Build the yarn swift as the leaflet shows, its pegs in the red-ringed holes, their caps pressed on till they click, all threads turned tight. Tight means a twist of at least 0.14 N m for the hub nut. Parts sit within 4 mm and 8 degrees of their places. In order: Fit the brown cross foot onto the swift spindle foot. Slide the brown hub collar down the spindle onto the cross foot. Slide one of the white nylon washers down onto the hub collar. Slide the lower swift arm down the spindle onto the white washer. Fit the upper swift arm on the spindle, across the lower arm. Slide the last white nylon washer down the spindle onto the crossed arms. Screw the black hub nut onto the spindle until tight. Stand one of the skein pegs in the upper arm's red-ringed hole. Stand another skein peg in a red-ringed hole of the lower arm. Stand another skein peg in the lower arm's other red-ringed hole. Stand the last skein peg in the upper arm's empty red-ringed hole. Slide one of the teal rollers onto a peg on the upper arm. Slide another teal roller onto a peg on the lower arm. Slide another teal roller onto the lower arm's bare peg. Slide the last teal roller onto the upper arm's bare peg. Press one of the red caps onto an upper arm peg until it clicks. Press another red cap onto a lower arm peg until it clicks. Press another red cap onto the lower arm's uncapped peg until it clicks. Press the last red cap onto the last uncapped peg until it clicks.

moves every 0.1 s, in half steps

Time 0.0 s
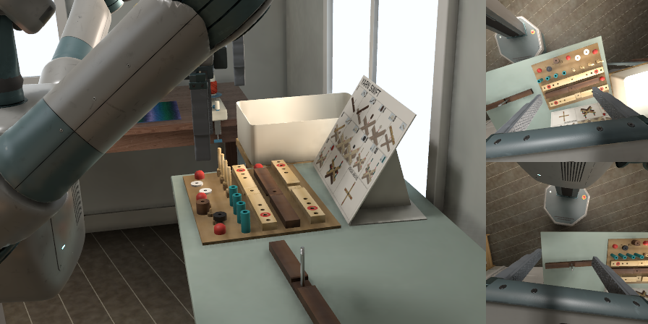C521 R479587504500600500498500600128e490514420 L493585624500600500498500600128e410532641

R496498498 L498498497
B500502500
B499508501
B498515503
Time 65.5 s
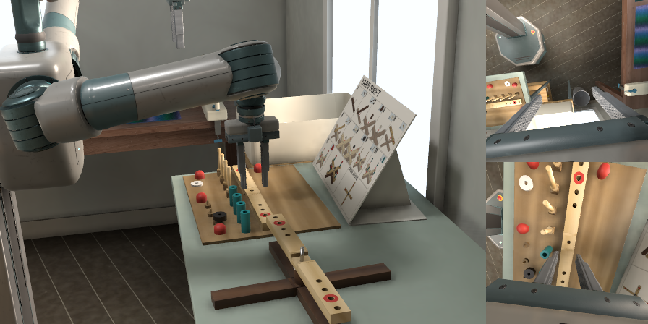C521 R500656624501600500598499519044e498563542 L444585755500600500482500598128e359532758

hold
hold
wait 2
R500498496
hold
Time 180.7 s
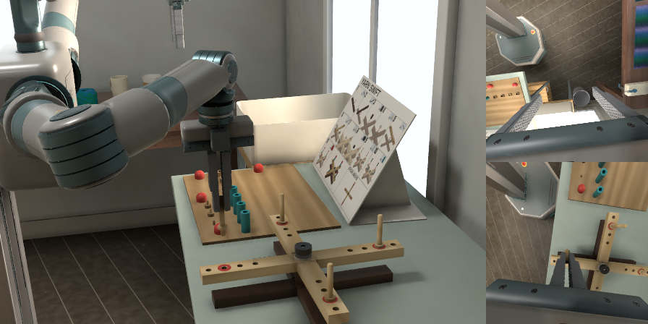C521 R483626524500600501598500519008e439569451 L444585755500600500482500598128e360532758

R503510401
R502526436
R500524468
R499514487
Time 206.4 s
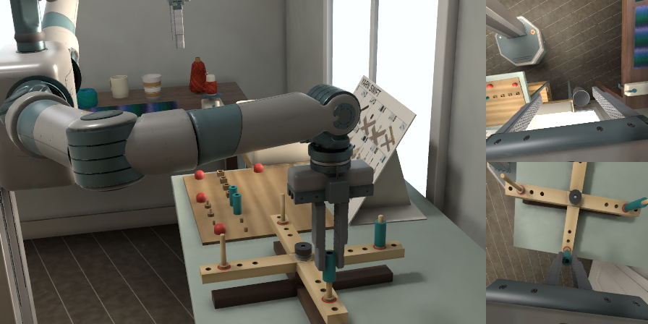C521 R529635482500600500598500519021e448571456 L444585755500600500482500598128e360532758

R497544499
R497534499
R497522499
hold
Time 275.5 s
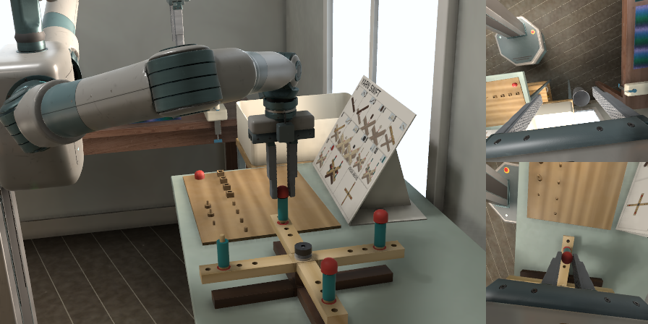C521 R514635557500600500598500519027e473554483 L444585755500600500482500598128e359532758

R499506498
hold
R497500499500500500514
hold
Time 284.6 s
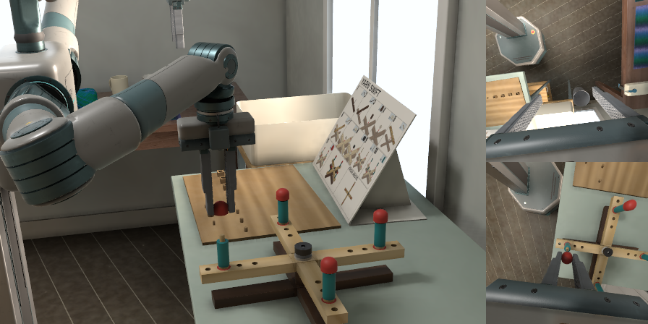C521 R484621511500600500598500519027e430571447 L444585755500600500482500598128e360532758

hold
hold
hold
R499510503
R500522507
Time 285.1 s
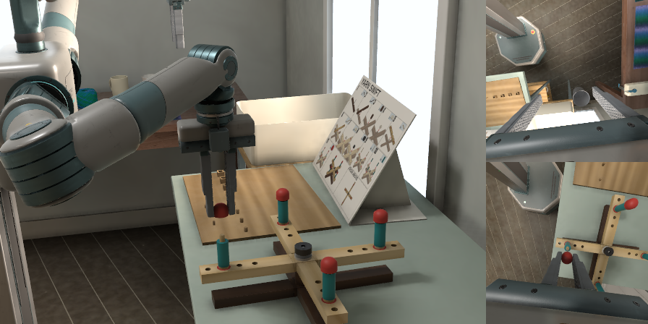C521 R484622510500600500598500519027e430571447 L444585755500600500482500598128e360532758

R498532508
R496534509
R497532506
R498530504
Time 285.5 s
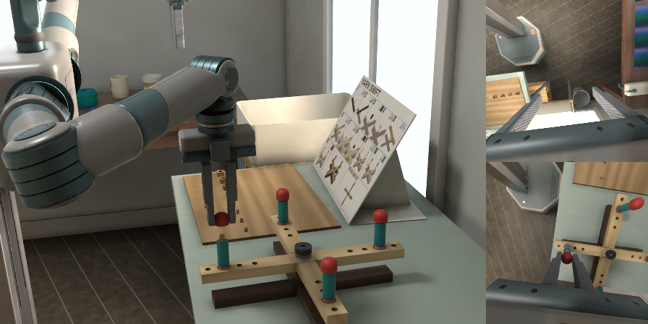C521 R484627512500600500598500519027e430572447 L444585755500600500482500598128e360532758

R497526502
R497522499
R497516499e497498499
R497514499
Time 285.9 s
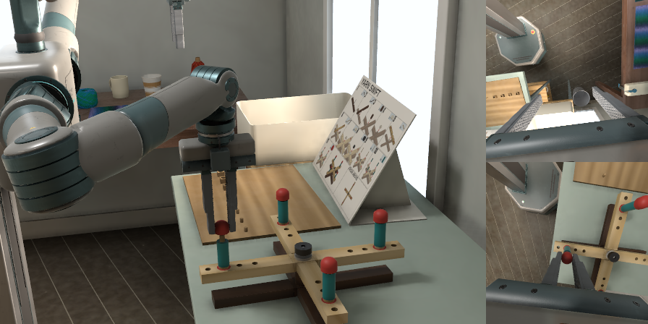C521 R483631512500600500598500519027e430574447 L444585755500600500482500598128e360532758

R498512501
R498514501
R500520500
R499524498
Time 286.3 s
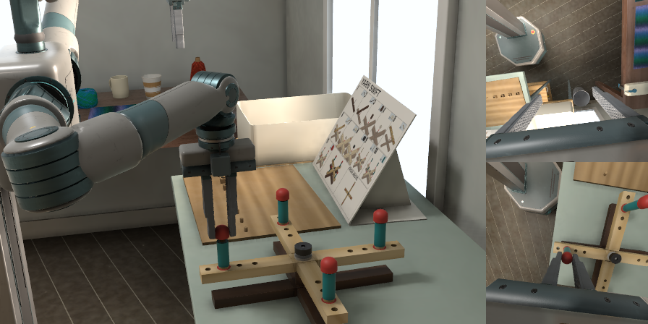C521 R483633512500600500598500519027e430573447 L444585755500600500482500598128e360532758

R497530499
R497532499
R497532499
R499530498
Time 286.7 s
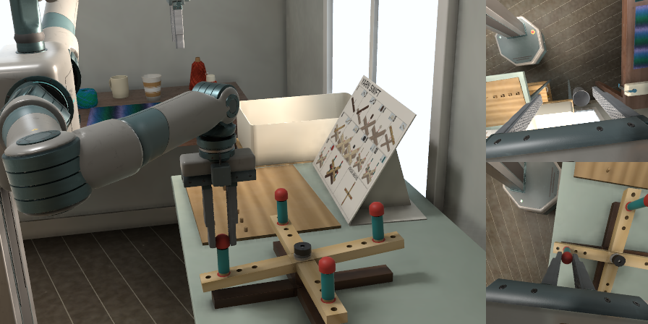C521 R483638512500600500598500519027e430575447 L444585755500600500482500598128e360532758

R499526498
R499524498
hold
hold
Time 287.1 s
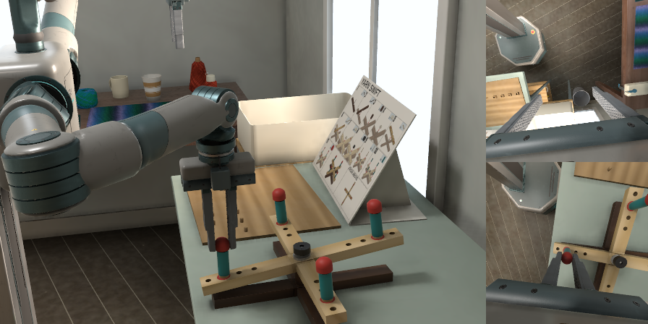C521 R483640512500600500598500519027e430575447 L443586755500600500482500598128e360532758

hold
hold
hold
R501502497
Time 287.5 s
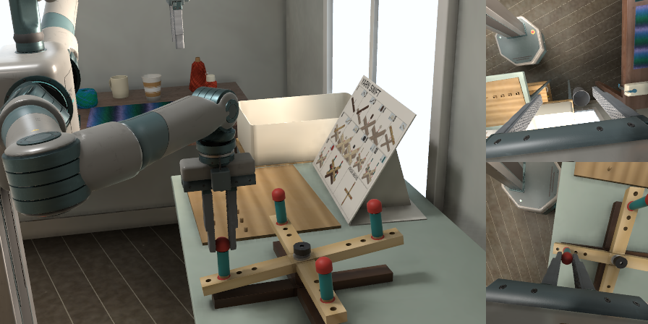C521 R483640512500600500598500519027e430575447 L444586755500600500482500598128e360532758

R499490498
R499480498
R499474498
R499468498
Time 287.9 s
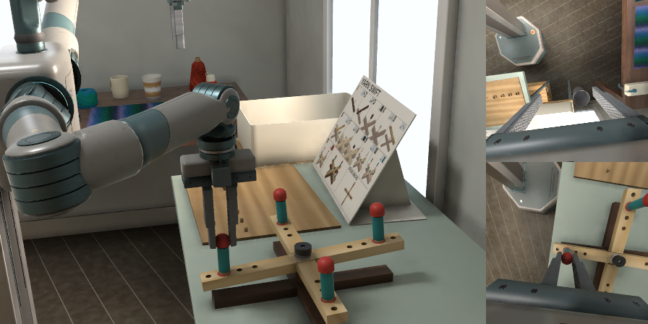C521 R483638512500600500598500519027e430575447 L444585755500600500482500598128e360532758

R497466499
R497472499
hold
hold
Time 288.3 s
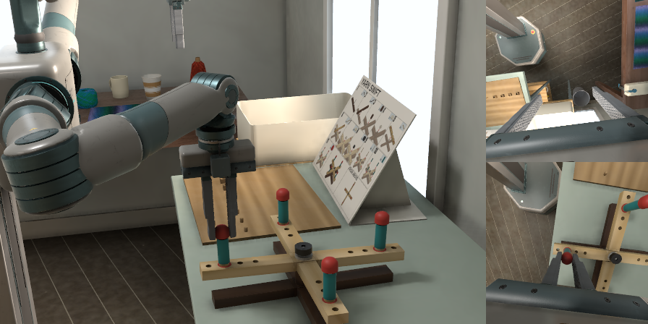C521 R483634512500600500598500519027e430574447 L444585755500600500482500598128e360532758

hold
hold
R497504499
R497510499
R497512499
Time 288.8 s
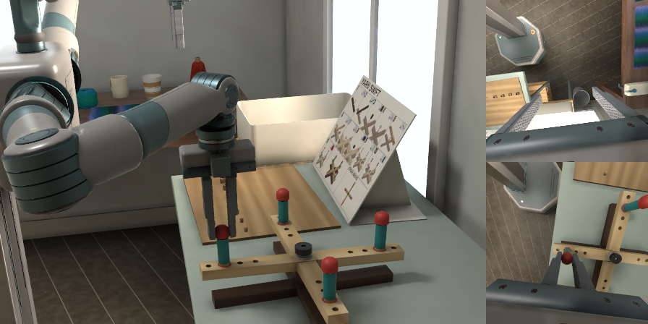C521 R483634512500600500598500519027e430574447 L444585755500600500482500598128e360532758

hold
hold
R497500499500500500514
hold
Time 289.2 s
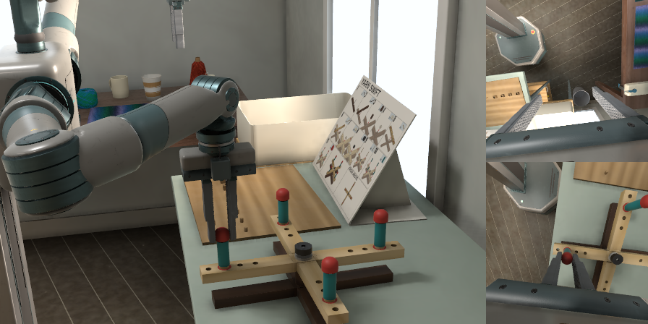C521 R483635512500600500598500519031e430574447 L444585755500600500482500598128e360532758

hold
hold
R500496500
R500480500
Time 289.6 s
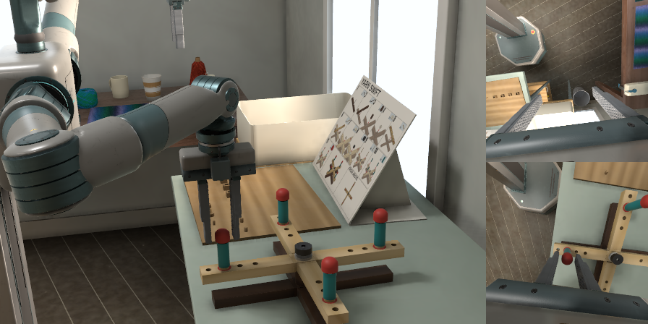C521 R483635512500600500598500519041e430574447 L444585755500600500482500598128e360532758

R498458501
R497430499
R497406499500500500540
R499386498500500500540
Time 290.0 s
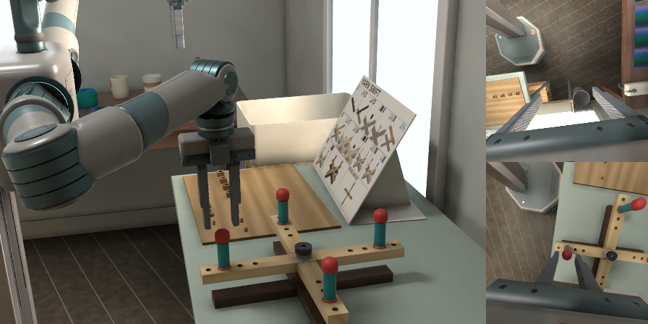C521 R483626512500600500598500519042e430572447 L444585755500600500482500598128e360532758

R497376499500500500540
R497378499500500500540
R497388499500500500540
R497408499500500500516
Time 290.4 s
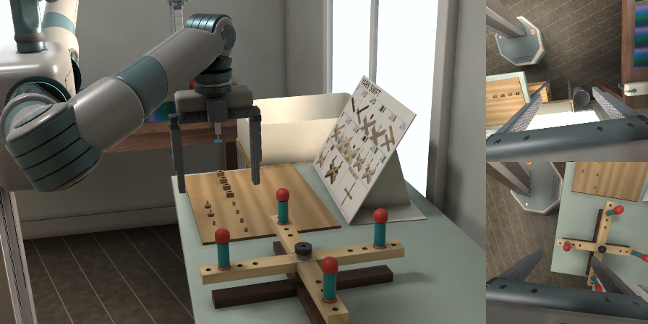C521 R483609512500600500598500519123e432566449 L444585755500600500482500598128e360532758

R498430501
R497456499
hold
hold
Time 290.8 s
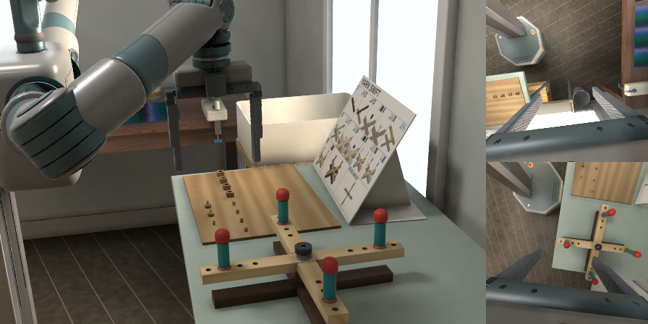C521 R483598512500600500598500519128e434562450 L444585755500600500482500598128e360532758

hold
hold
hold
hold
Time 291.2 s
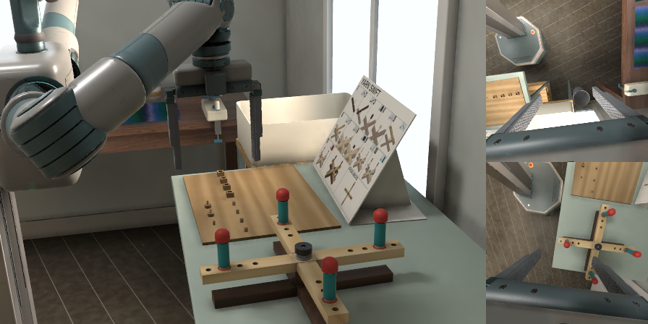C521 R483598512500600500598500519128e434562450 L444585755500600500482500598128e360532758

hold
hold
hold
hold
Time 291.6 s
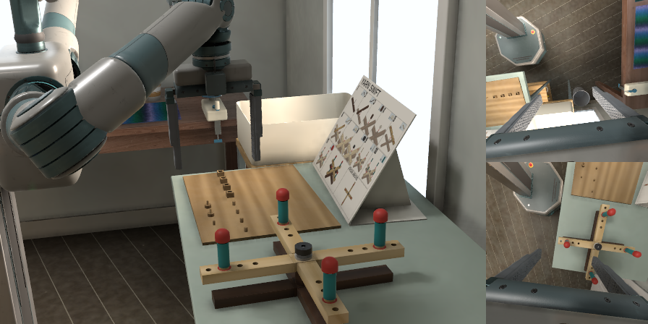C521 R483598512500600500598500519128e434562450 L444585755500600500482500598128e360532758

done
